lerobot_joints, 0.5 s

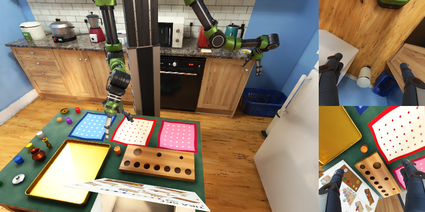R joints 2 -4 106 -30 -71 -123, 508 -282 975, 13 4 -99, -58 82 -4, 126, tips 0 -75 146, 12 74 147, -12 74 147. L joints 65 32 64 -38 -110 -74, 253 741 1002, 0 0 -100, -100 0 0, 126, tips 0 75 145, 12 -74 147, -12 -74 147. Torso joints 791. Base. Camera 1066 -264 1534, -74 25 -63, 32 95 0
{"right_j1.pos": 2.4, "right_j2.pos": -3.7, "right_j3.pos": 106.2, "right_j4.pos": -29.7, "right_j5.pos": -71.2, "right_j6.pos": -123.3, "right_grip.pos": 100, "right_thumb_x.pos": 0.0, "right_thumb_y.pos": -74.9, "right_thumb_z.pos": 145.6, "right_index_x.pos": 11.5, "right_index_y.pos": 73.7, "right_index_z.pos": 146.7, "right_middle_x.pos": -11.5, "right_middle_y.pos": 73.7, "right_middle_z.pos": 146.7, "left_j1.pos": 65.0, "left_j2.pos": 31.5, "left_j3.pos": 63.8, "left_j4.pos": -38.3, "left_j5.pos": -110.0, "left_j6.pos": -73.7, "left_grip.pos": 100, "left_thumb_x.pos": 0.0, "left_thumb_y.pos": 75.2, "left_thumb_z.pos": 145.4, "left_index_x.pos": 11.5, "left_index_y.pos": -74.1, "left_index_z.pos": 146.5, "left_middle_x.pos": -11.5, "left_middle_y.pos": -74.1, "left_middle_z.pos": 146.5, "t1.pos": 790.8, "forward.pos": 0.0, "left.pos": 0.0, "turn_left.pos": 0.0}

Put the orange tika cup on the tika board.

{"right_j1.pos": 5.3, "right_j2.pos": -2.0, "right_j3.pos": 101.6, "right_j4.pos": -25.1, "right_j5.pos": -67.8, "right_j6.pos": -139.3, "right_grip.pos": 100, "right_thumb_x.pos": 0.0, "right_thumb_y.pos": -74.8, "right_thumb_z.pos": 145.6, "right_index_x.pos": 11.5, "right_index_y.pos": 73.6, "right_index_z.pos": 146.8, "right_middle_x.pos": -11.5, "right_middle_y.pos": 73.6, "right_middle_z.pos": 146.8, "left_j1.pos": 65.0, "left_j2.pos": 31.5, "left_j3.pos": 63.7, "left_j4.pos": -38.3, "left_j5.pos": -110.0, "left_j6.pos": -73.7, "left_grip.pos": 100, "left_thumb_x.pos": 0.0, "left_thumb_y.pos": 75.2, "left_thumb_z.pos": 145.4, "left_index_x.pos": 11.5, "left_index_y.pos": -74.1, "left_index_z.pos": 146.5, "left_middle_x.pos": -11.5, "left_middle_y.pos": -74.1, "left_middle_z.pos": 146.5, "t1.pos": 790.8, "forward.pos": 0.0, "left.pos": 0.0, "turn_left.pos": 0.0}
